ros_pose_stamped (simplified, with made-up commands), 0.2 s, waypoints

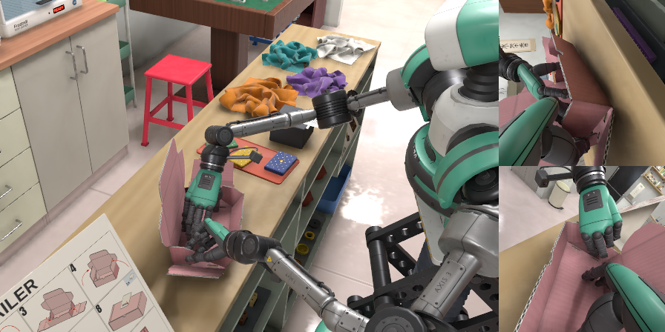R 557 -20 13, 2 2 -100, 17 99 3, 96, tips 14 -15 122, 21 104 125, 6 110 123, -13 107 122, -28 103 103. L 575 108 33, 79 11 -60, -13 99 0, 0, tips 12 -38 123, 24 -50 125, 4 -50 123, -10 -43 56, -22 -42 51. Base. Camera 410 885 873, 5 -80 -59, -99 -10 5
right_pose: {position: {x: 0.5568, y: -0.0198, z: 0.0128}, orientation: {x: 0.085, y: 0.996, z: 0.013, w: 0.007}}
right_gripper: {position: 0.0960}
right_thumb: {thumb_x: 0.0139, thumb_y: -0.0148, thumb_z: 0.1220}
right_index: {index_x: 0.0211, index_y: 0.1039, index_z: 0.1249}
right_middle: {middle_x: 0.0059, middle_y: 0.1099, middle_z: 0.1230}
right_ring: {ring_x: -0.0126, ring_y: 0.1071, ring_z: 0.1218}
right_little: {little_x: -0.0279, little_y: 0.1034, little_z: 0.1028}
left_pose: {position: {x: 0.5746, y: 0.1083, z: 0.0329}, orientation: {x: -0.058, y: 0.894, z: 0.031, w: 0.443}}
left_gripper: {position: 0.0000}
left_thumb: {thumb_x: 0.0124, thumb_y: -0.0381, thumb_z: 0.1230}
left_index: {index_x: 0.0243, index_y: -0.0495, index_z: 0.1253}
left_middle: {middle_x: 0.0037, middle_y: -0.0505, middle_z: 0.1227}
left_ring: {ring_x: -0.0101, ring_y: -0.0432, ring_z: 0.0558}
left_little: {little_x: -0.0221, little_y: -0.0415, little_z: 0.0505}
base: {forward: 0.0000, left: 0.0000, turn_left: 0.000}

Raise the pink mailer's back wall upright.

right_pose: {position: {x: 0.5564, y: -0.0241, z: -0.0078}, orientation: {x: 0.088, y: 0.996, z: 0.004, w: -0.003}}
right_gripper: {position: 0.0920}
right_thumb: {thumb_x: 0.0148, thumb_y: -0.0091, thumb_z: 0.1238}
right_index: {index_x: 0.0202, index_y: 0.1040, index_z: 0.1248}
right_middle: {middle_x: 0.0039, middle_y: 0.1060, middle_z: 0.1249}
right_ring: {ring_x: -0.0126, ring_y: 0.1075, ring_z: 0.1220}
right_little: {little_x: -0.0282, little_y: 0.1045, little_z: 0.1015}
left_pose: {position: {x: 0.5726, y: 0.1088, z: 0.0188}, orientation: {x: -0.061, y: 0.890, z: 0.036, w: 0.451}}
left_thumb: {thumb_x: 0.0233, thumb_y: -0.0692, thumb_z: 0.1070}
left_index: {index_x: 0.0183, index_y: -0.0305, index_z: 0.1153}
left_middle: {middle_x: 0.0046, middle_y: -0.0386, middle_z: 0.1167}
left_ring: {ring_x: -0.0102, ring_y: -0.0434, ring_z: 0.0557}
left_little: {little_x: -0.0218, little_y: -0.0415, little_z: 0.0504}
base: {forward: -0.0001, left: 0.0000, turn_left: 0.000}
